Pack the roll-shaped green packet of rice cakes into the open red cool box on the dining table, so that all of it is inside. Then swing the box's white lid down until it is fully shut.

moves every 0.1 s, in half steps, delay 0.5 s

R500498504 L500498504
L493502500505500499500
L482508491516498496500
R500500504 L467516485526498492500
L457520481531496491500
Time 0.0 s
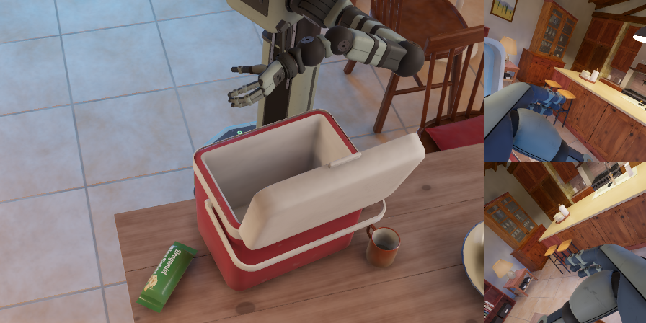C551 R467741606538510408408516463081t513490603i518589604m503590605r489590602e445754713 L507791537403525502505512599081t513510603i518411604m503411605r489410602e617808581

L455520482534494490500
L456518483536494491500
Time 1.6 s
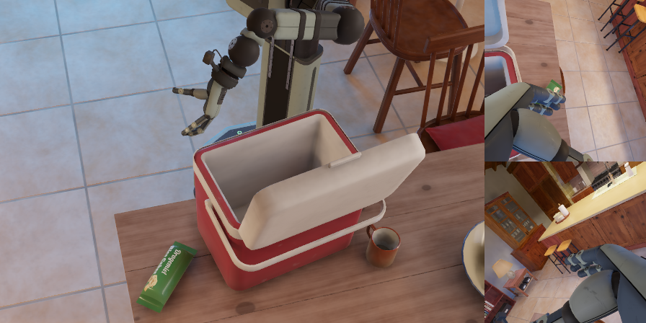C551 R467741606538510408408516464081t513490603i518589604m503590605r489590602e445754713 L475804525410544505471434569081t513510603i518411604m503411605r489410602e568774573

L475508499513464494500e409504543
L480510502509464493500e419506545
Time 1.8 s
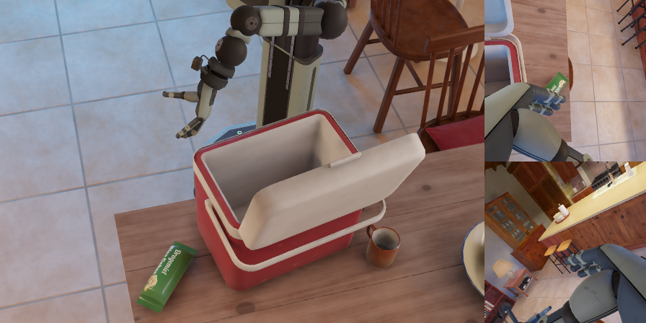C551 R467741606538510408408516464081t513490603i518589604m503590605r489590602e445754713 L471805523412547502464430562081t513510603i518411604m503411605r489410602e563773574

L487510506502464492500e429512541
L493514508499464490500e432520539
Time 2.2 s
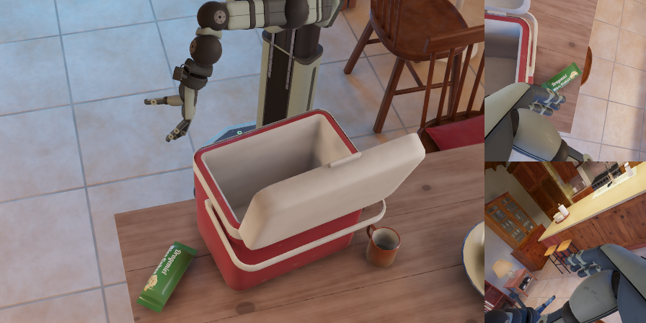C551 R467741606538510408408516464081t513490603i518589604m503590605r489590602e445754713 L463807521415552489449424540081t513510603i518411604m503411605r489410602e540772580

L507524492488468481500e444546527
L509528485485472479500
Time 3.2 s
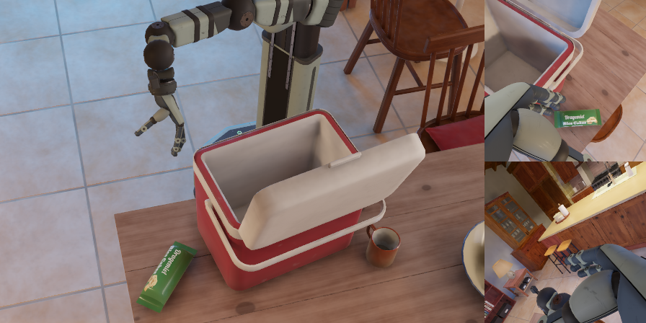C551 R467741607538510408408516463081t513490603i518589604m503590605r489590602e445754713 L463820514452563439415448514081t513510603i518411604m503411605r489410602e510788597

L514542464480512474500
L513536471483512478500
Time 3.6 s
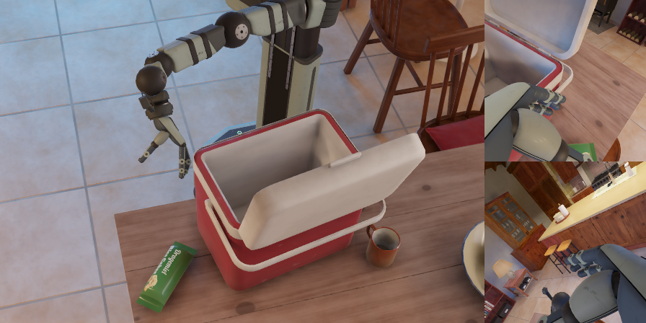C551 R467741606538510408408516463081t513490603i518589604m503590605r489590602e445754713 L465830504465559428407471521081t513510603i518411604m503411605r489410602e507801595

L508516491493506491500
hold
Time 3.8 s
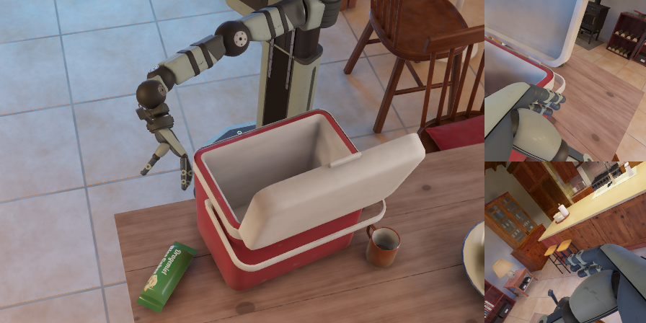C551 R467741607538510408408516463081t513490603i518589604m503590605r489590602e445754713 L467836499468556424405485529081t513510603i518411604m503411605r489410602e508810593

hold
hold
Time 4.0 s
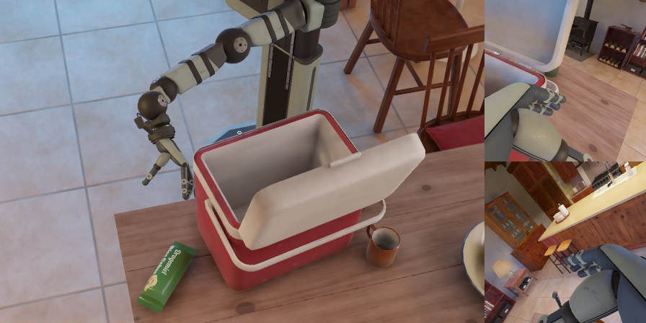C551 R467741606538510408408516463081t513490603i518589604m503590605r489590602e445754713 L467839496469555422406492533081t513510603i518411604m503411605r489410602e508812593

hold
hold
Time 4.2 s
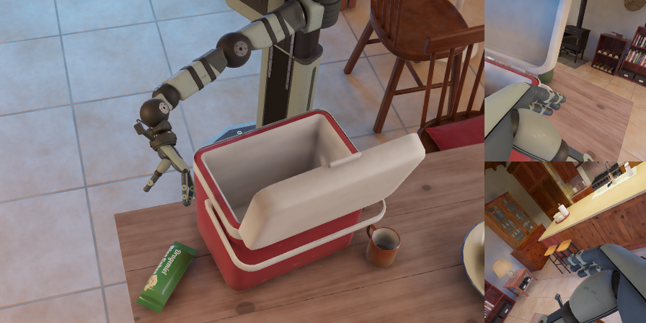C551 R467741606538510408408516463081t513490603i518589604m503590605r489590602e445754713 L467842494468553421407498536081t513510603i518411604m503411605r489410602e509816591

R502504501 L507504504
R502514501e498518496 L507512504e501520498
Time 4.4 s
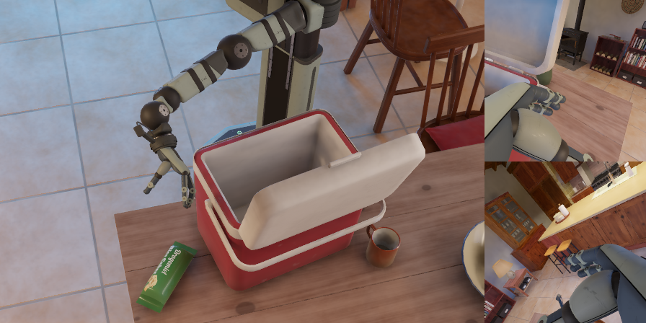C551 R467741606538510408408516463081t513490603i518589604m503590605r489590602e445754713 L467842494468553421407499536081t513510603i518411604m503411605r489410602e509817591

R503524502e499530497 L504524505e502532497
R503534502e499538497 L503534502e502540497
R503540502e497542498 L505538503e501544498
R502548501e495546497 L507548504e501550498
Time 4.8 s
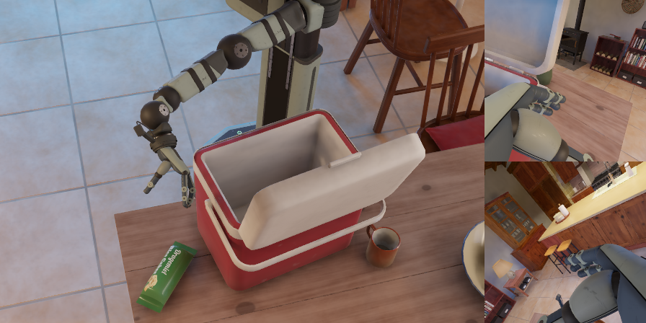C551 R467741607538510408408516463081t513490603i518589604m503590605r489590602e445754713 L467842494468553421407498536081t513510603i518411604m503411605r489410602e509817591

R502550501e495546497 L505550503e502550497
R503546502e497544498 L505546503e502548497
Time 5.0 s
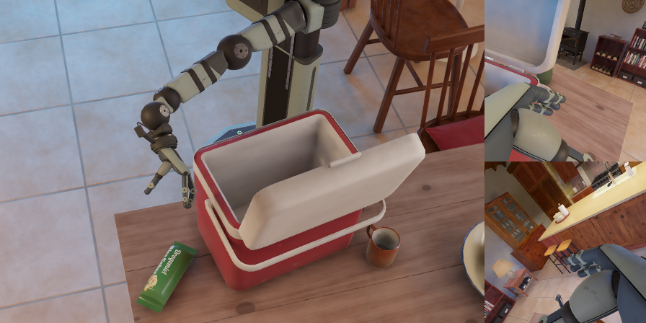C551 R467742607538510408408516463081t513490603i518589604m503590605r489590602e445756713 L468844494468553421407498536081t513510603i518411604m503411605r489410602e509818591

R503542502e498542499 L504542505e501546498
R503540502e498542499 L504538505e501544498
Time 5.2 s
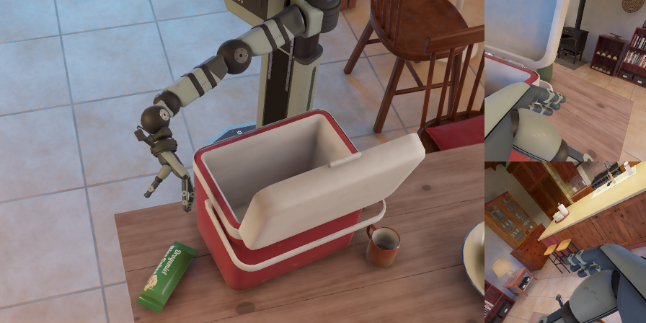C551 R467747607538510408408516463081t513490603i518589604m503590605r489590602e445762713 L468849494468553421407498536081t513510603i518411604m503411605r489410602e509825591

R503538502e499542497 L505536503e501542498
R503538502e498542496 L505538503e501544498
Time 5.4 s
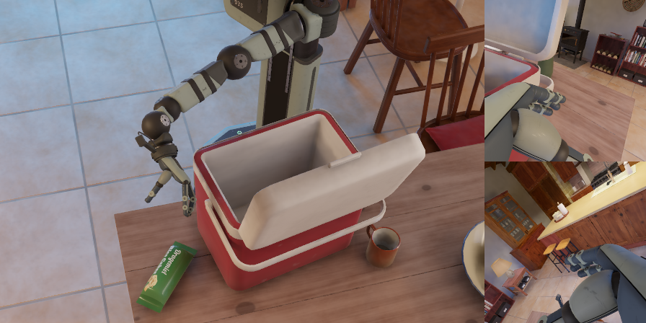C551 R467751606538510408408516463081t513490603i518589604m503590605r489590602e444764713 L468853494468553421407498536081t513510603i518411604m503411605r489410602e509827591

R502540501e498542496 L505540503e501544498
R503540499e498542496 L505538503e501544498
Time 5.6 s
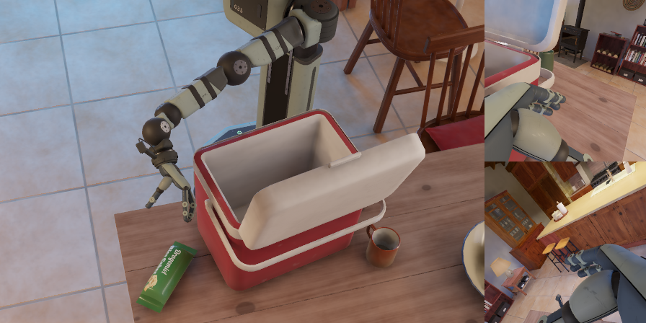C551 R467757606538510408408516463081t513490603i518589604m503590605r489590602e444769713 L468859494468553421407498536081t513510603i518411604m503411605r489410602e509832591

R503540502e499542497 L505538503e501544498
R503540502e498542499 L505538503e501544498
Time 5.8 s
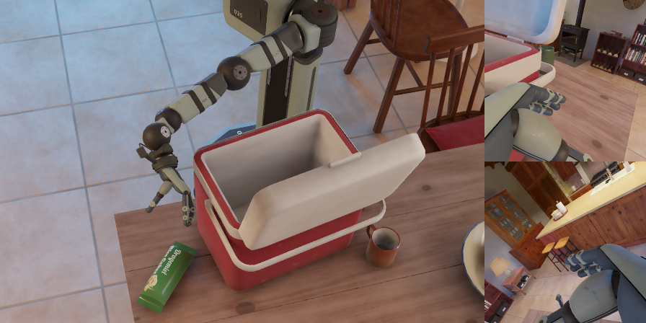C551 R467762607538510408408516463081t513490603i518589604m503590605r489590602e444774714 L468863494468553421407498536081t513510603i518411604m503411605r489410602e509837591

R503538502e499542497 L505538503e501544498
R502540501e498544496 L505540503e501546498
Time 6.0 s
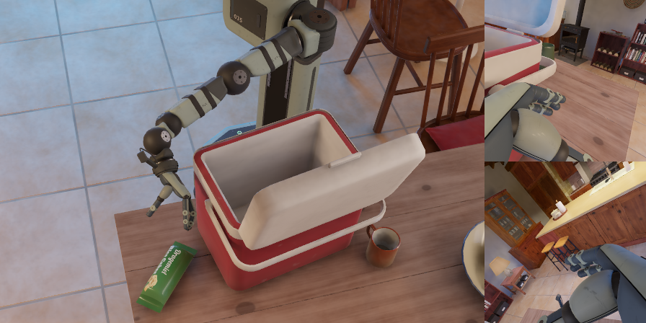C551 R467766607538510408408516463081t513490603i518589604m503590605r489590602e444778714 L468868494468553421407498536081t513510603i518411604m503411605r489410602e509841591

R502542501e498544496 L505540503e501546498
R502542501e497544498 L504542505e501546498
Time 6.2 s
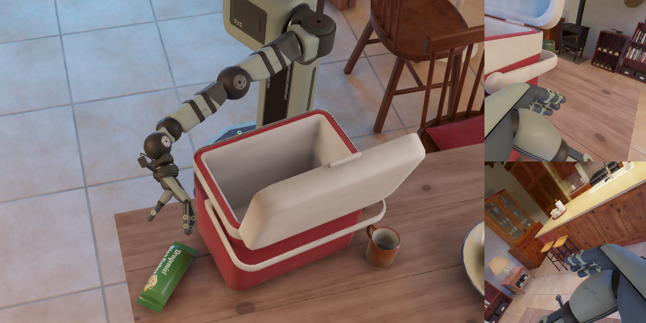C551 R467771606538510408408516463081t513490603i518589604m503590605r489590602e444783713 L468872494468553421407498536081t513510603i518411604m503411605r489410602e509846591

R503538502e499542497 L504538505e500542500
R503538502e499542497 L505538503e500542500
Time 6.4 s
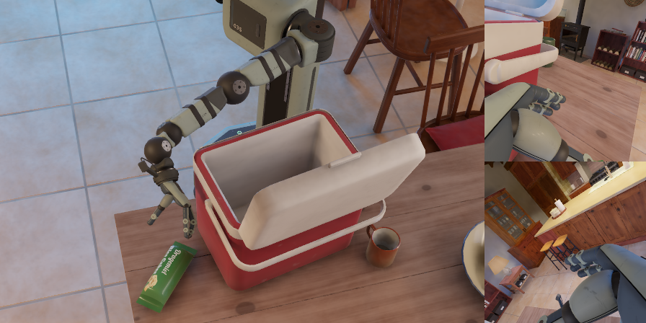C551 R467776606538510408408516463081t513490603i518589604m503590605r489590602e444790714 L468878494468553421407498536081t513510603i518411604m503411605r489410602e509853591

R503542502e498544496 L505540503e501546498
R502542501e497544498 L505540503e501546498
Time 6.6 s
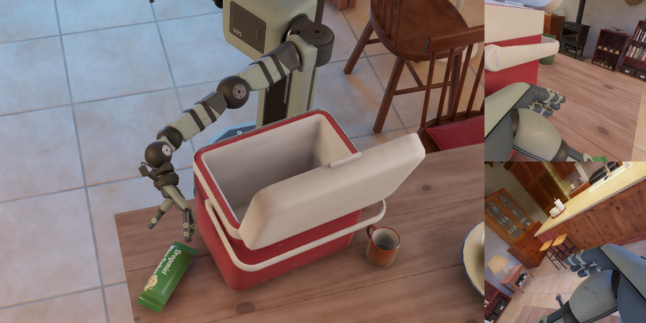C551 R467780606538510408408516463081t513490603i518589604m503590605r489590602e444792713 L468881494468553421407498536081t513510603i518411604m503411605r489410602e509855591

R502536501e499542497 L503536502e501542498
R503526502e502538497 L503526502e500536500
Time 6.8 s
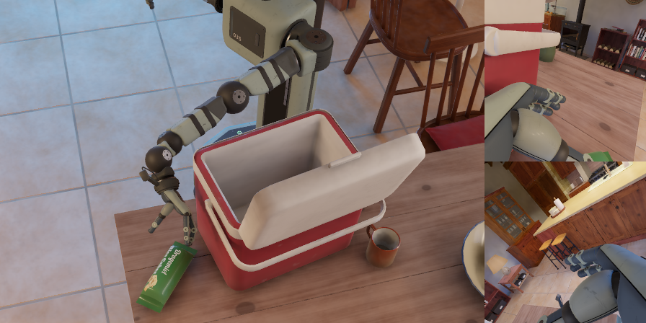C551 R467785606538510408408516463081t513490603i518589604m503590605r489590602e444797713 L468886494468553421407498536081t513510603i518411604m503411605r489410602e509860591

R503516502e502526497 L504516505e500526500
R503508502 L504506505
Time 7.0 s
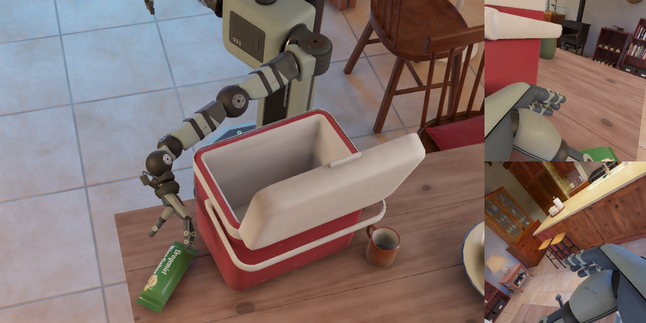C551 R467790607538510408408516463081t513490603i518589604m503590605r489590602e444804713 L468892494468553421407498536081t513510603i518411604m503411605r489410602e509867591

hold
hold
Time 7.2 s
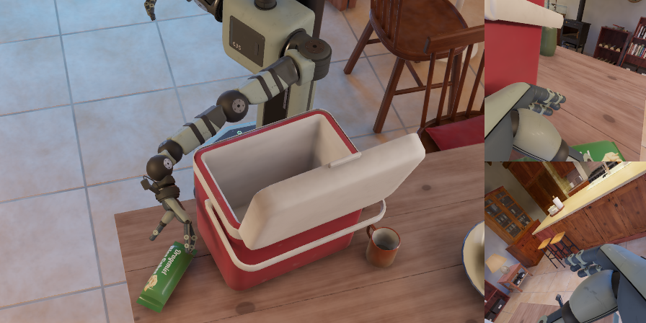C551 R467794606538510408408516463081t513490603i518589604m503590605r489590602e444806713 L468895494468553421407498536081t513510603i518411604m503411605r489410602e509869591

hold
hold
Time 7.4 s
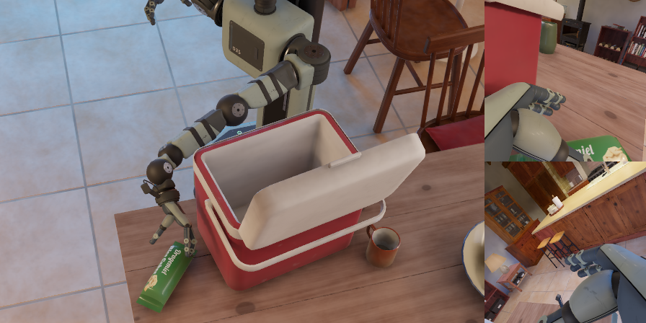C551 R467797606538510408408516463081t513490603i518589604m503590605r489590602e445810713 L468899494468553421407498536081t513510603i518411604m503411605r489410602e509873591

L513528498498508492500
L519556492497514486500
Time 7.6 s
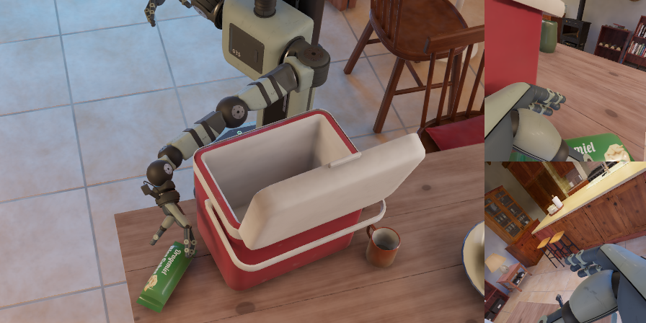C551 R467798607538510408408516463081t513490603i518589604m503590605r489590602e445812713 L468899494468553421407498536081t513510603i518411604m503411605r489410602e509874591

L515570495496512491500
L509568501499508497500
